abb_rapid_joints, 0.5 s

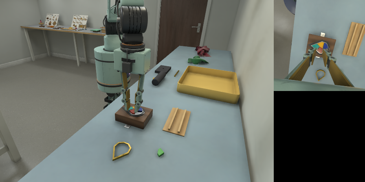R joints 53 41 106 0 33 33, 487 -599 82, 0 0 -100, 100 8 0, 31. Torso joints 162. Camera 759 -1137 462, -38 81 -46, 90 43 2
MoveAbsJ [52.5,41.0,106.2,-0.4,32.7,33.3], vmax, fine, tool0;
g_MoveTo 30.8;
Set_torso [162.1];

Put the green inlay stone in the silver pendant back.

MoveAbsJ [51.0,44.0,95.8,-0.3,40.0,32.6], vmax, fine, tool0;
g_MoveTo 34.3;
